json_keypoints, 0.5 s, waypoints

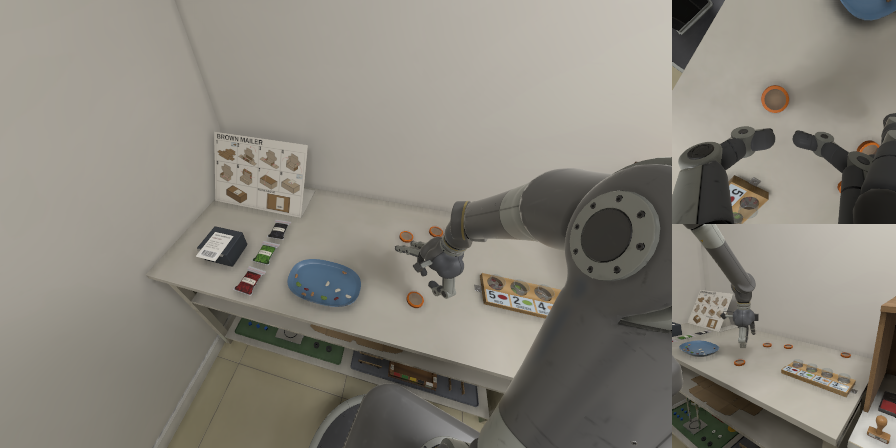R 485 139 97, 2 8 -100, 62 78 8, 21, tips 0 -23 158, 30 124 157, 0 21 161, -30 123 159. Base. Camera 10 195 764, 60 33 -73, 48 -88 0
{"arm": {"points": [482.7, 129.1, 216.3, 472.8, 123.2, 95.1, 498.0, 154.9, 98.3], "thumb": [0.0, -23.0, 158.1], "index": [30.3, 124.4, 157.0], "middle": [0.0, 20.9, 160.6], "ring": [-30.3, 123.0, 158.5]}, "base": [0.0, 0.0, 0.000]}

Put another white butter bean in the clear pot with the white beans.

{"arm": {"points": [409.5, 299.6, 214.3, 388.9, 297.9, 94.4, 412.8, 331.3, 96.8], "thumb": [0.0, -22.9, 158.2], "index": [30.3, 124.5, 156.9], "middle": [0.0, 21.1, 160.5], "ring": [-30.3, 125.5, 156.1]}, "base": [0.0, 0.0, 0.001]}
